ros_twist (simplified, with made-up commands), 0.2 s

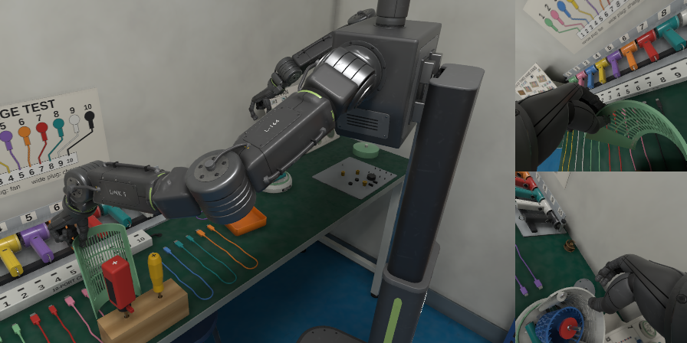R 515 -253 1062, -3 0 -100, 99 12 -3, 28, tips 13 19 104, 20 59 105, 5 60 105, -8 34 55, -19 34 49. L 525 520 1006, -9 -2 -100, -98 -18 10, 0, tips 15 -35 104, 20 -45 105, 5 -42 104, -8 -33 50, -18 -33 45. Base. Camera -168 928 1582, 44 -76 -48, -86 -52 2

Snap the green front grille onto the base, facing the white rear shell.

right_twist: {linear: {x: 0.000, y: 0.000, z: 0.000}, angular: {x: 0.00, y: 0.00, z: 0.00}}
right_gripper: {position: 0.028}
right_thumb: {thumb_x: 0.000, thumb_y: 0.000, thumb_z: 0.000}
right_index: {index_x: 0.000, index_y: 0.000, index_z: 0.000}
right_middle: {middle_x: 0.000, middle_y: 0.000, middle_z: 0.000}
right_ring: {ring_x: 0.000, ring_y: 0.000, ring_z: 0.000}
right_little: {little_x: 0.000, little_y: 0.000, little_z: 0.000}
left_twist: {linear: {x: -0.001, y: 0.000, z: 0.083}, angular: {x: 0.00, y: 0.00, z: 0.00}}
left_gripper: {position: 0.000}
left_thumb: {thumb_x: -0.001, thumb_y: -0.017, thumb_z: -0.015}
left_index: {index_x: 0.000, index_y: 0.000, index_z: 0.000}
left_middle: {middle_x: 0.000, middle_y: 0.011, middle_z: -0.005}
left_ring: {ring_x: 0.001, ring_y: -0.002, ring_z: -0.007}
left_little: {little_x: -0.001, little_y: -0.003, little_z: -0.007}
cmd_vel: {linear: {x: 0.000, y: 0.000}, angular: {z: 0.00}}
